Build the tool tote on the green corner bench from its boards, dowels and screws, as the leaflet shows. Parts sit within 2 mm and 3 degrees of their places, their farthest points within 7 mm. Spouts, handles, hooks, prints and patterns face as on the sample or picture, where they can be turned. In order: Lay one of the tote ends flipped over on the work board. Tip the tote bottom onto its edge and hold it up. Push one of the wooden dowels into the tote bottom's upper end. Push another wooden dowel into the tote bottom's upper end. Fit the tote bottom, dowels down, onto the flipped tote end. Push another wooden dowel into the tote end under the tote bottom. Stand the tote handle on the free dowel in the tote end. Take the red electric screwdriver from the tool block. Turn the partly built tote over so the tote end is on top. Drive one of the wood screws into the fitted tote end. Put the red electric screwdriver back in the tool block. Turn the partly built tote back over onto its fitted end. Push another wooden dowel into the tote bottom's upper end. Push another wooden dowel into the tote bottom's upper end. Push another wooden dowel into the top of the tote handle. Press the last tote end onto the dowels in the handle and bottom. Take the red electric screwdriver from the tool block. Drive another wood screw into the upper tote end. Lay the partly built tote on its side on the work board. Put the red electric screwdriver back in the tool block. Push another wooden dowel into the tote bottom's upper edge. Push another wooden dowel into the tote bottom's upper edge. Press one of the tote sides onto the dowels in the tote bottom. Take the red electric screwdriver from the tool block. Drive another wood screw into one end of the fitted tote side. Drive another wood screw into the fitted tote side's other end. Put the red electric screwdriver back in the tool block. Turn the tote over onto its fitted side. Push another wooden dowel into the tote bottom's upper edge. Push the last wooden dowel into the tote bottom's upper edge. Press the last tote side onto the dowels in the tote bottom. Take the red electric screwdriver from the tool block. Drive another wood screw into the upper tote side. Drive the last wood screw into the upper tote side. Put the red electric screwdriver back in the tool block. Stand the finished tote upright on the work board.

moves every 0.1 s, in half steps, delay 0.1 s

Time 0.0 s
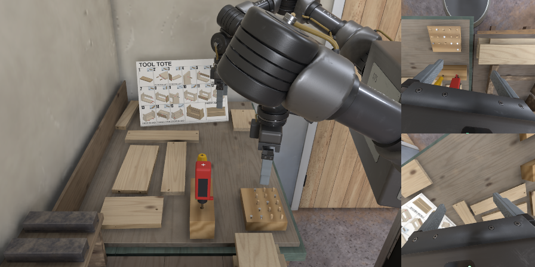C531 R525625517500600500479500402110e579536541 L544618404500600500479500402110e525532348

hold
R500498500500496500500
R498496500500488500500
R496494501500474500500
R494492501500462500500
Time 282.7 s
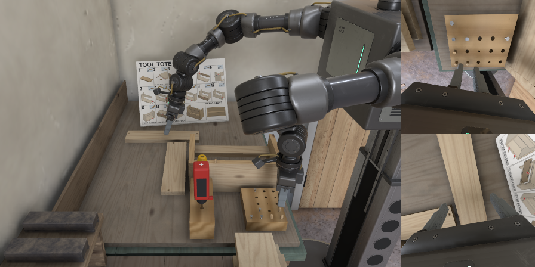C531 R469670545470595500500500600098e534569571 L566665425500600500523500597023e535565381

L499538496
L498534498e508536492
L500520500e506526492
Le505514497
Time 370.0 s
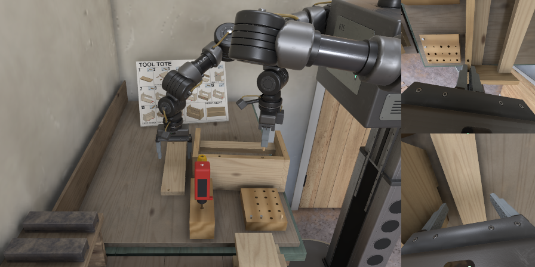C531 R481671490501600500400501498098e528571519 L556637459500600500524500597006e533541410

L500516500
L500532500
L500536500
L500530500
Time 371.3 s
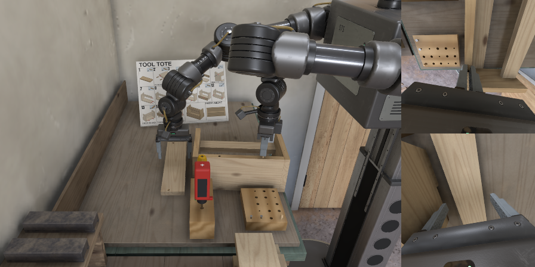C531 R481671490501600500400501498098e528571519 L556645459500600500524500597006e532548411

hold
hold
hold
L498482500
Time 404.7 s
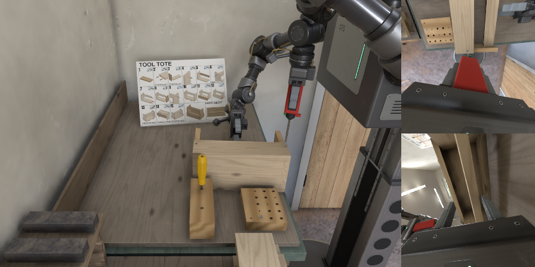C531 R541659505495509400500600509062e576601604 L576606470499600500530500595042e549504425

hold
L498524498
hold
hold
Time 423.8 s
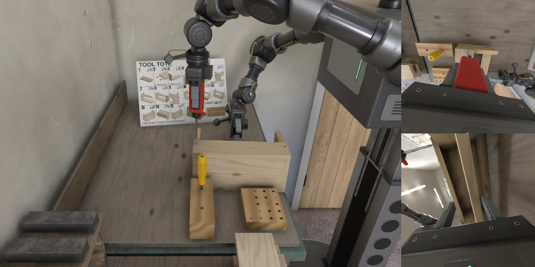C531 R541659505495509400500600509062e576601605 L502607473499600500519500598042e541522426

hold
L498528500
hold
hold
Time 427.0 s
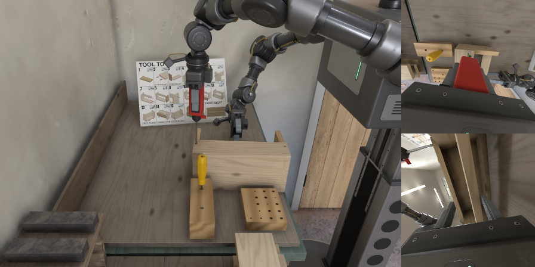C531 R541659505495509400500600509062e576601605 L502610473499600500518500598042e540523426

L498530500
hold
hold
hold
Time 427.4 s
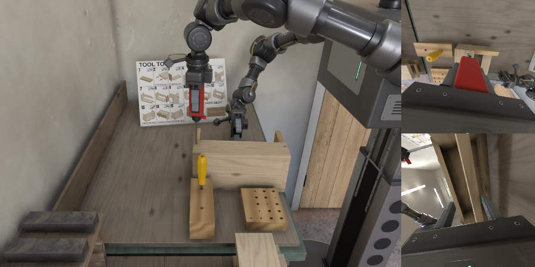C531 R541659505495508400500600509062e576601605 L502610473499600500518500598042e540524426

L498530500
hold
hold
L498530500
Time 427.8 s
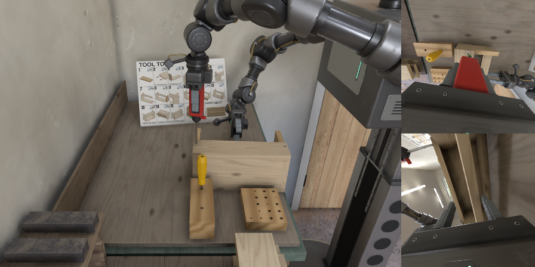C531 R541659505495509400500600509062e576601605 L502611473499600500518500598042e540524426

hold
hold
L500530500
hold
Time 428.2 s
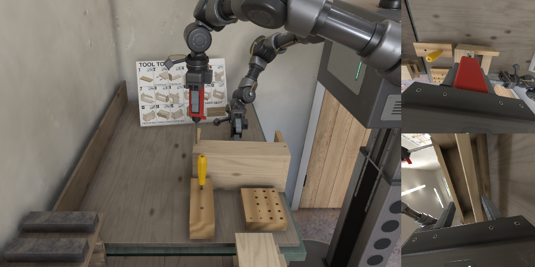C531 R541659505495509400500600509062e576601605 L502611473499600500518500598042e540524426

L498530500
hold
L498530500
hold
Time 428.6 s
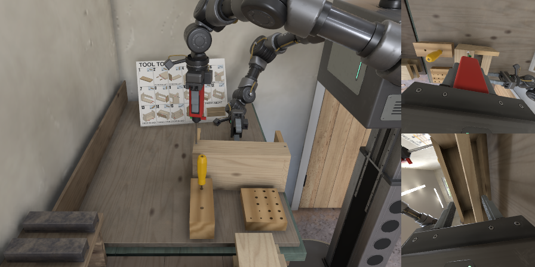C531 R541659505495509400500600509062e576601605 L502611473499600501518500598042e540524426

hold
hold
L498530500
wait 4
L498528500
L498518500
L498506500
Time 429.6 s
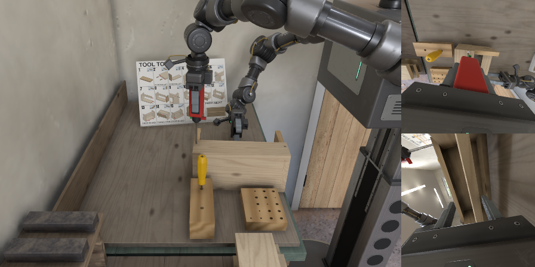C531 R541659505495509400500600509062e576601605 L502611473499600500518500598042e540524426

L500504500
L500504500
hold
hold
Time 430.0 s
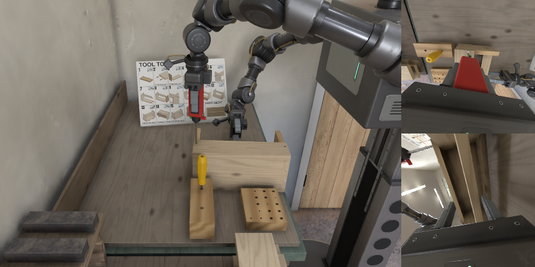C531 R540659505495508400500600508062e576601605 L502611473500600500520500598042e540524426

hold
L502488498
L508472490500500500500
L530472462500496500500
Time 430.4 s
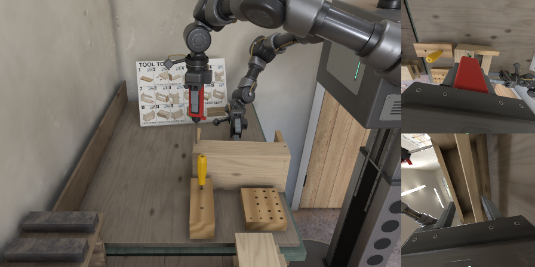C531 R541659505495509400500600508062e576601605 L502611473500600500520500598042e540523425

L555484434500492500500e498468410
L569494413500490500500e498474390
L571498406500490500500e504480388
L565504405500490498500e506490390
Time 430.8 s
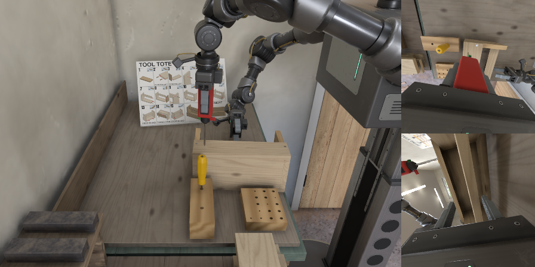C531 R541659505495508400500600508062e576601605 L511607462499600500516500599042e540518410

L550508405500490498500e509496395
L523516401500488498500e511504403
L497528396500488500500
L467536401500488500500
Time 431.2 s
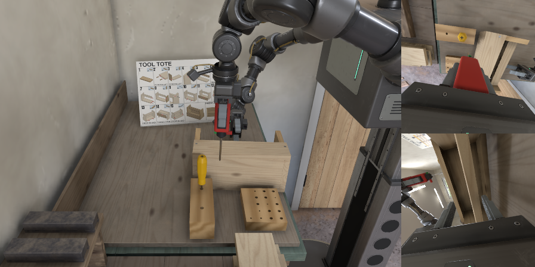C531 R541659505495508400500600508062e576601605 L520609443499600500509500600042e541517389

L449540409500490500500
L441544421500490498500
L446546432498492500500
L466544456
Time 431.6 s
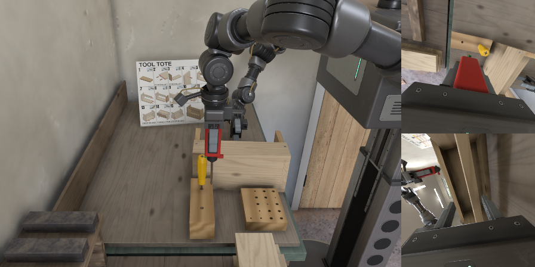C531 R540659505495509400500600509062e576601605 L512617424500600501501499600042e542523376

L483540479500498502500
L495524495
hold
hold
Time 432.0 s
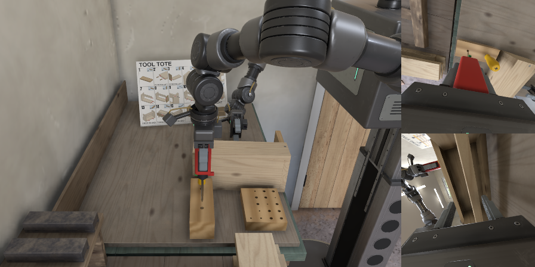C531 R540659505495509400500600509062e576601605 L507626418500600501499499600042e541530373

hold
hold
hold
L502498502
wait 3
L500514500498500500500
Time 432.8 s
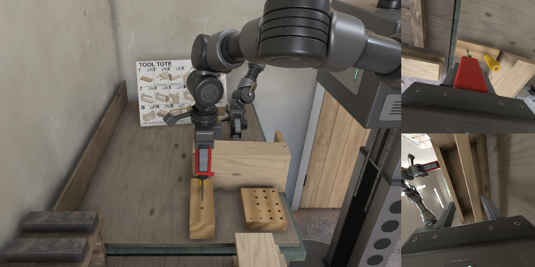C531 R540659505495509400500600509062e576601605 L507626418500600501499499600042e541530373

L500528498498500498500
L500536498
L498534500e493518506
L500536500e493520506
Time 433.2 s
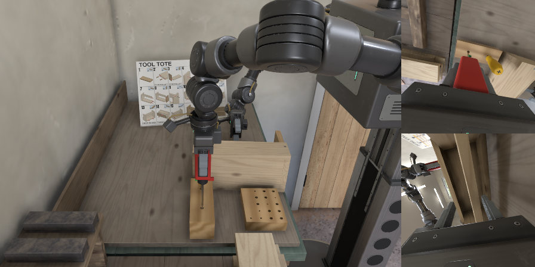C531 R541659505495509400500600509062e576601605 L507630418500600500499500600042e539533374

L502538500e493526504
L502544500e493528504
L500544500
L500544500
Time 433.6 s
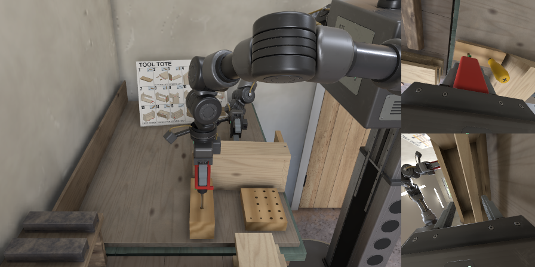C531 R541659505495509400500600509062e576601605 L507639418500600500499500600042e538538375

L500538500
L502522500
L502508500
hold
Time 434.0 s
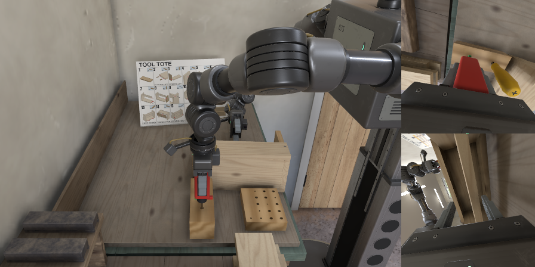C531 R540659505495509400500600509062e576601605 L506647418500600500499500600042e536543376

hold
L500498500500500500522
hold
hold
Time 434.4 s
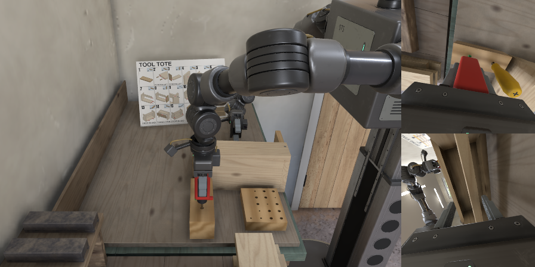C531 R540659505495509400500600509062e576601605 L507647418500600500499500600042e536544376

hold
hold
hold
hold
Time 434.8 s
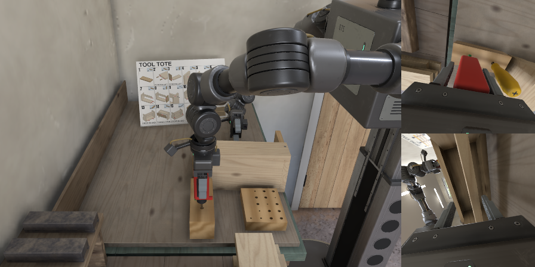C531 R541659505495509400500600509062e576601605 L506647418500600500499500600064e536543376

hold
R499500486
R497502470500498500500
R497504458
R498504453
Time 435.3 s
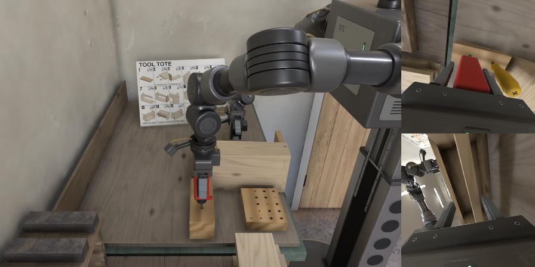C531 R540660501496508400500600508062e575602603 L507647418500600500499500600064e536543376

R499504449
R499504451
R499502457
R498502466
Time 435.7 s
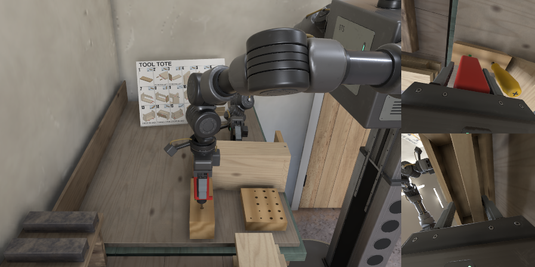C531 R540661491496508400500600508062e572606598 L507647418500600500499500600064e536543376

R499502478
hold
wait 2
R502500500500500500460
R500500500500500500460
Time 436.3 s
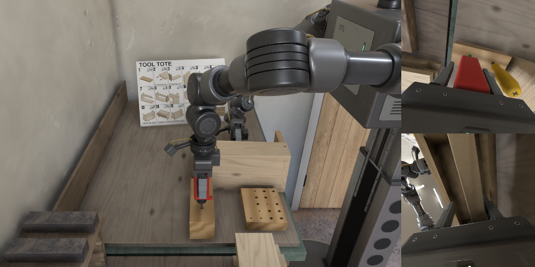C531 R540661488496508400500600508062e570608595 L507647418500600500499500600064e536543376

R500500500500500500460
R500498500500500500460
R500496500498500500460
hold
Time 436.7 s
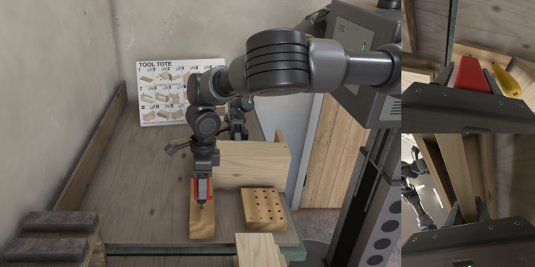C531 R540661487496508400500600508027e570608595 L506647418500600500499500600064e536543376

hold
hold
hold
hold
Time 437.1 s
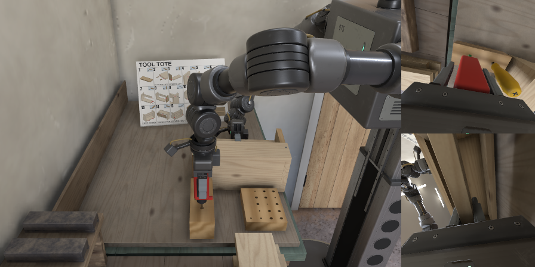C531 R540661487496506400500600506020e571609595 L506647418500600500499500600064e536543376

hold
R500480502504500501500 L502480500
R500462500508500500500 L500456500
R498452502516500498500 L500426502
R498452500520500498500e479442523 L502408500
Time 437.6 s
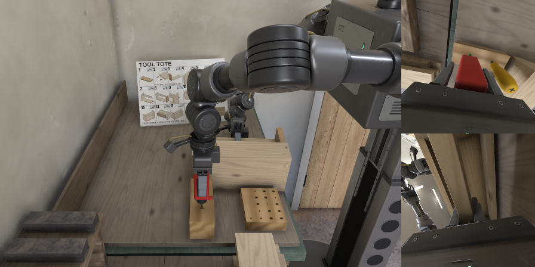C531 R539659487496512401501599512020e570605597 L506643418500600500499500600064e537541376

R498452500524500499500 L503400493
R498460500528500498500 L498402482
R497466503528500498500 L488418456500496500500
R498470502528500498500 L479434425500494500500e530456462
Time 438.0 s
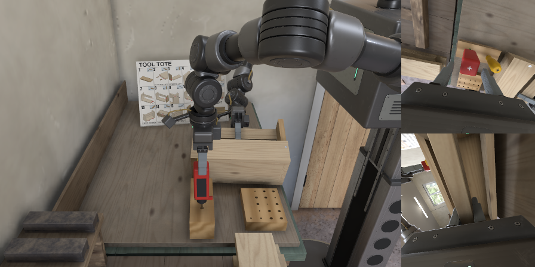C531 R539652488495536407503593536020e565591602 L506624417500600500499500600064e541528373

R497470503528500498500 L475444407500494500500
R498470502530500497500 L475446407500494500500
R498470502530500497500 L479458427
R497470505530500497500 L486468448
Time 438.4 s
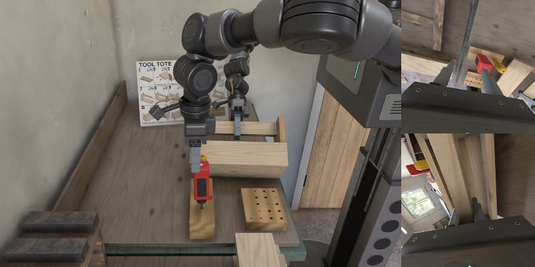C531 R538648489496560420506580560020e558581600 L501611400500600500495500600064e547521365

R495470505530500497500 L494482473498498500500
R494472508532500497500
R491474506533500499500e449434448
R487478507533500499500e451434437
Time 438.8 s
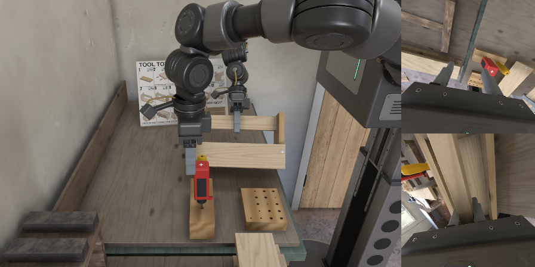C531 R537643491498580440509560580020e546568591 L499607393500600500493500600064e549519362

R483484506533502499500e454438432
R479488509534502498500e458448421
R474490510535502500500e461454419 Le500500500
R474494510535500500500e467458415 Le500500500
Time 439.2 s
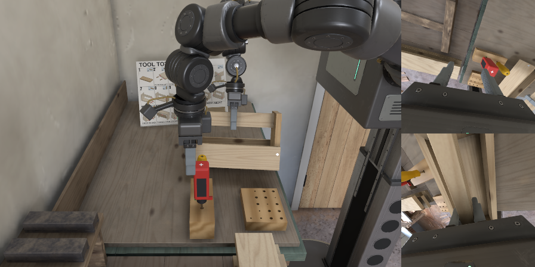C531 R534641493499593464511536593020e536555576 L499607393500600499493501600064e549519363

R472496510534502498500e472462414 Le500502500
R474494510534502498500e479460415
R479494509529502500500e485468432
R485492505521500501500e492484444 L502498500
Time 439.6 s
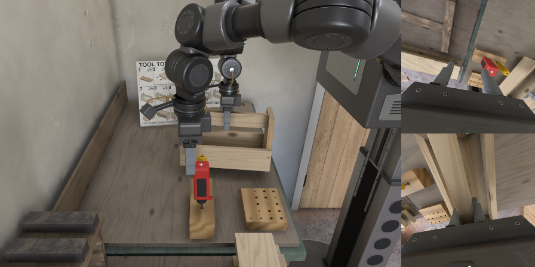C531 R528642495500600490513510599020e529547557 L499608393500600499493501600064e549519363

R493492504e497492470
Re500496492
hold
hold
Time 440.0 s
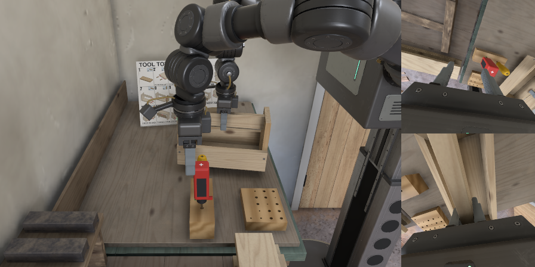C531 R526642496500600500512500599020e528545551 L499608393500600499493501600064e549519363

hold
hold
hold
R502490498 L503498497
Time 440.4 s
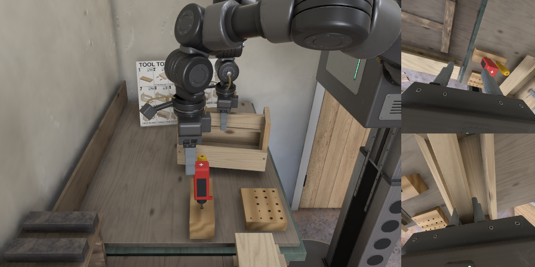C531 R526642496500600499513501599020e528546551 L499607393500600499493501600064e549519363

hold
hold
hold
R504504499
R502520500
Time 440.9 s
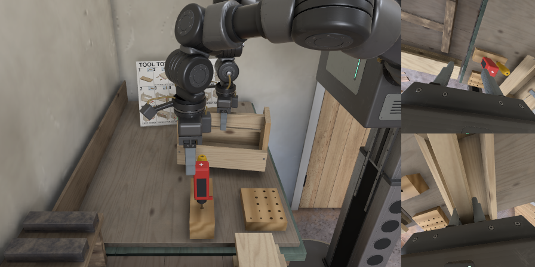C531 R526642496500600499513501599020e528545551 L499607393500600499493501600064e549519362

R502532500
R502532500498500498500
R502526500
R502516500
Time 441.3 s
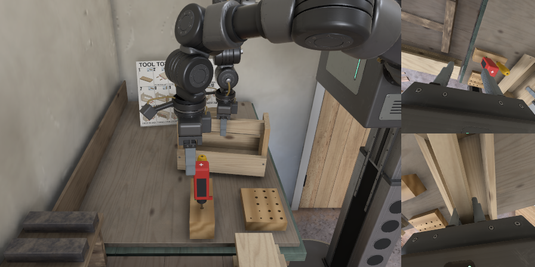C531 R526649495500600499512501599020e527551550 L499607393500600499493501600064e549519362

R502504500
hold
hold
L502500500
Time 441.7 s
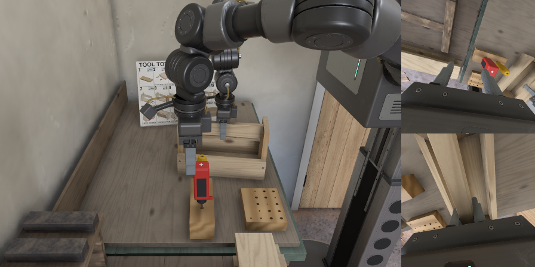C531 R526652495500600498512502599020e527554550 L499607393500600499493501600064e549519362

hold
R502500500500500500540
R502500500500500500540
R502500500502500500540
R502500500502500500537
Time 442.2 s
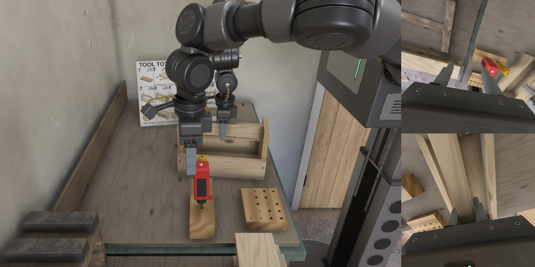C531 R526652495500600498512502599032e527554551 L499607393500600499493501600064e549519362

hold
hold
hold
hold
hold
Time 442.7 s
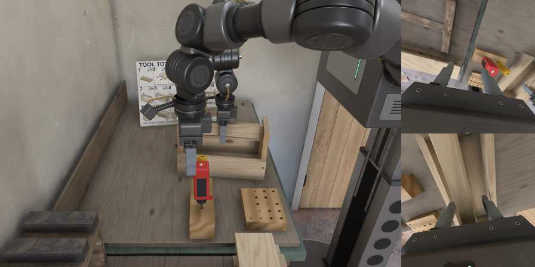C531 R526652495501600498512502599062e527554550 L499607393500600499493501600064e549519362

hold
hold
R500500502
R498500502
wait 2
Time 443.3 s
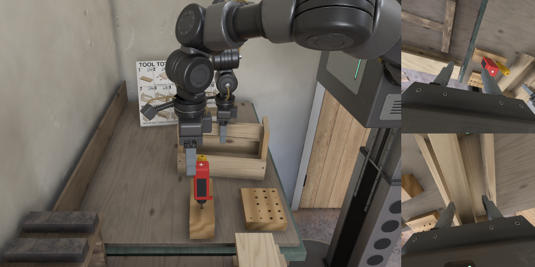C531 R526652496501600498512501599062e527554550 L499607393500600499493501600064e549519362

hold
R500482502
R500462502e502462502
R500436502e505442505
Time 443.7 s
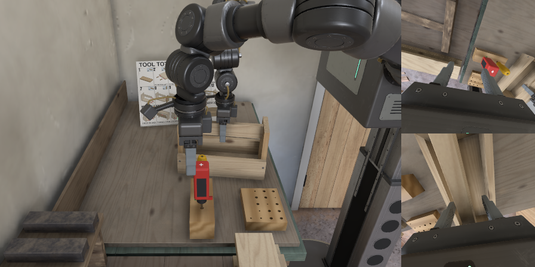C531 R526650496501600498512502599062e527553550 L499607393500600499493501600064e549519362

R502420502e508438508
R500410500
R500414502500500500500
R500428502
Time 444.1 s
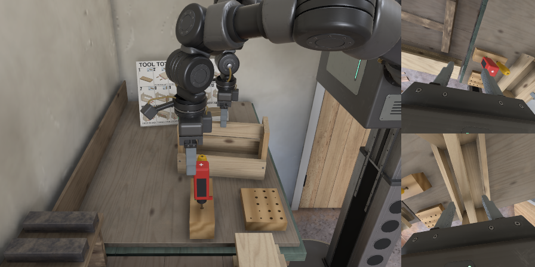C531 R526634496500600498512502599062e529541552 L499607393500600499493501600064e549519362

R500448500
R500472500
hold
hold
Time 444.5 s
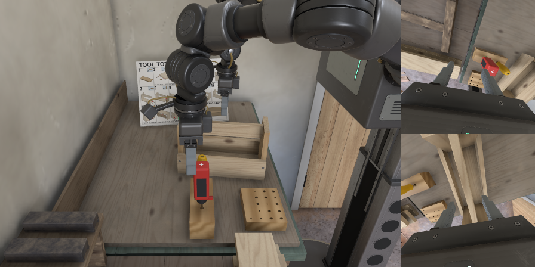C531 R526624496500600498512502599062e531533554 L499607393500600499493501600064e549519362

hold
hold
R500482500500500500540
R500462500500500500540e511464502
R500440500500500500540e520434500
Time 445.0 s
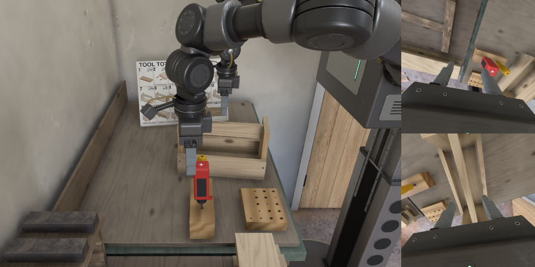C531 R526623496500600498512502599068e531532554 L499607393500600499493501600064e549519362

R502426502500500500528e527426502
R502430500e524440505
R502450500e517462504
R500472500
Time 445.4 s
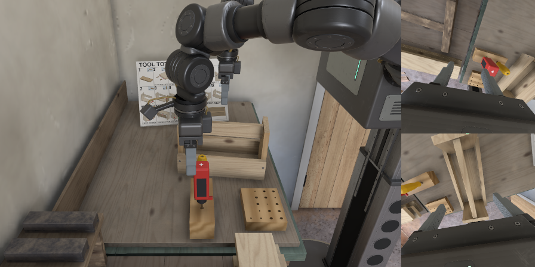C531 R526610496500600498512502599110e536520554 L499607393500600499493501600064e549519362

hold
hold
hold
hold
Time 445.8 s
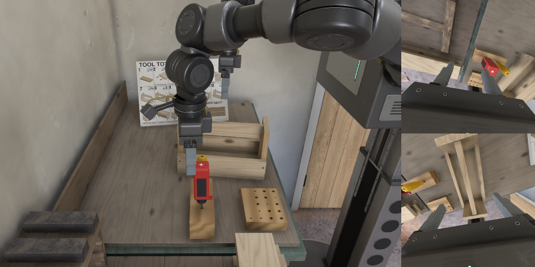C531 R526607496500600498512502599110e537517554 L499607393500600499493501600064e550519362

hold
hold
hold
hold
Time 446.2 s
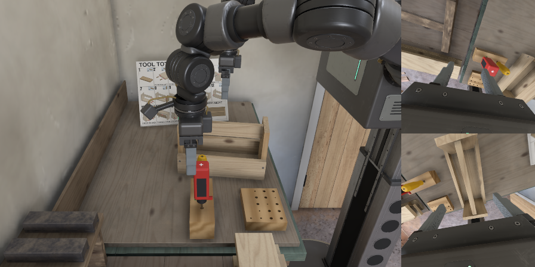C531 R526607496500600498512502599110e537517554 L499607393500600499493501600064e550519362

hold
R500500500
hold
hold
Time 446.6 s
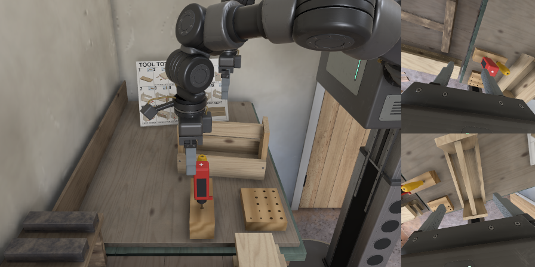C531 R526607496500600498512502599110e537517554 L499607393500600499493501600064e550519362

hold
hold
hold
hold
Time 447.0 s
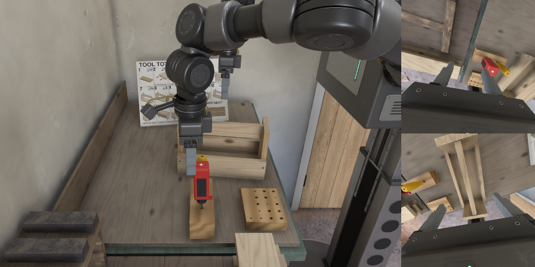C531 R526607496500600498512502599110e537517554 L499607393500600499493501600064e550519362

done
